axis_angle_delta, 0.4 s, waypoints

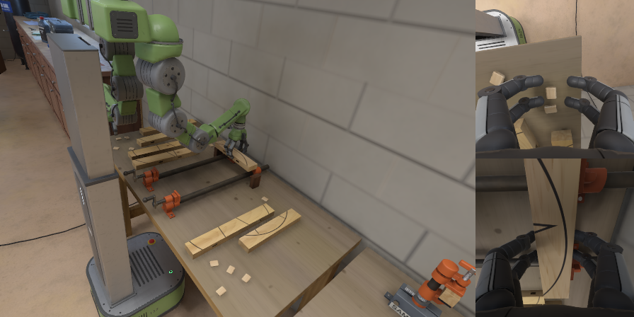R 526 -106 117, 1 0 -100, 100 1 1, 52, tips 18 -34 146, 18 35 146, -18 34 146, -18 -34 146. L 93 504 39, 0 0 -100, 16 99 0, 32, tips 18 24 131, 18 -24 131, -18 -24 131, -18 23 131. Base. Camera -280 -978 807, 59 62 -52, 77 -63 13

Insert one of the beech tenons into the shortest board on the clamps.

right position: 0.0 -0.2 0.0; rotation: -0.43 -0.60 0.68 0.1; gripper: 3.7; thumb: 0.0 1.4 -0.3; index: 0.0 -2.1 -0.5; middle: 0.0 -2.2 -0.5; ring: 0.0 2.2 -0.5
left position: -0.1 0.0 0.0; rotation: -0.09 0.39 -0.92 0.2; gripper: 3.2; thumb: 0.0 0.1 0.0; index: 0.0 0.0 0.0; middle: 0.0 0.0 0.0; ring: 0.0 0.0 0.0
